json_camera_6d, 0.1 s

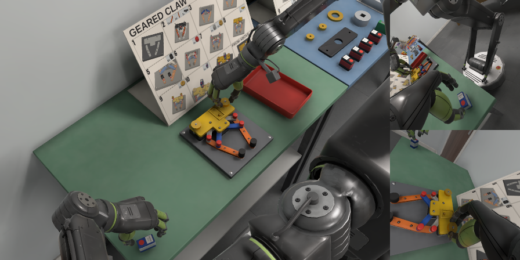R 86 -84 1095, 0 58 82, -98 18 -12, 18, tips 13 30 124, 24 63 125, 5 62 125, -10 43 56, -22 41 51. L -114 241 871, 1 58 81, -91 34 -23, 50, tips 15 -14 124, 24 -79 125, 6 -79 125, -10 -40 66, -21 -39 60. Base. Camera 915, 0 -57 -82
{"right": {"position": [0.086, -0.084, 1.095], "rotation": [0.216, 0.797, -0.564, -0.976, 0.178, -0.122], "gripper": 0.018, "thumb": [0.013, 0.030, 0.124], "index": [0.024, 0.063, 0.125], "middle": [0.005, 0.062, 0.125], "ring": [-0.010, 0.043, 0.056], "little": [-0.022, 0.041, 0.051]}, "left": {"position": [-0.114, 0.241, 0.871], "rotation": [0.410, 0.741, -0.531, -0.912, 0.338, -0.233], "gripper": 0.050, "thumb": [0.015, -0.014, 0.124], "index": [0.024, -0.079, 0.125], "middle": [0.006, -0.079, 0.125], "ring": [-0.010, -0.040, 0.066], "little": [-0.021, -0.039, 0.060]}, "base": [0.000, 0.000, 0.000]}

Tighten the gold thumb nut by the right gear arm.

{"right": {"position": [0.087, -0.083, 1.097], "rotation": [-0.028, 0.822, -0.569, -1.000, -0.021, 0.019], "gripper": 0.003, "thumb": [0.018, 0.059, 0.113], "index": [0.022, 0.050, 0.121], "middle": [0.005, 0.049, 0.119], "ring": [-0.010, 0.043, 0.056], "little": [-0.022, 0.041, 0.051]}, "left": {"position": [-0.113, 0.240, 0.872], "rotation": [0.409, 0.743, -0.531, -0.913, 0.336, -0.233], "gripper": 0.050, "thumb": [0.015, -0.014, 0.124], "index": [0.023, -0.079, 0.125], "middle": [0.006, -0.079, 0.125], "ring": [-0.010, -0.040, 0.066], "little": [-0.021, -0.039, 0.060]}, "base": [0.000, 0.000, 0.000]}
